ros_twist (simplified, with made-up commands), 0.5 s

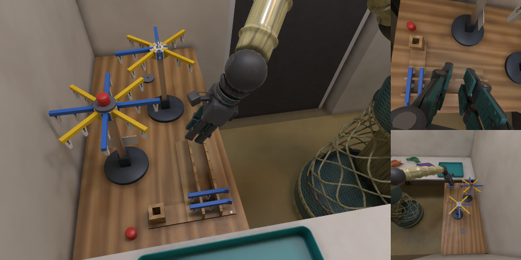R 882 -112 948, 40 -19 -90, -43 -90 1, 21. Base. Camera 1056 314 1497, -24 -60 -76, -93 37 0

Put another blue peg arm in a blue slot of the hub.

twist: {linear: {x: 0.011, y: 0.163, z: -0.186}, angular: {x: -0.11, y: -0.32, z: 0.38}}
gripper: {position: 0.021}
cmd_vel: {linear: {x: 0.000, y: 0.000}, angular: {z: 0.000}}
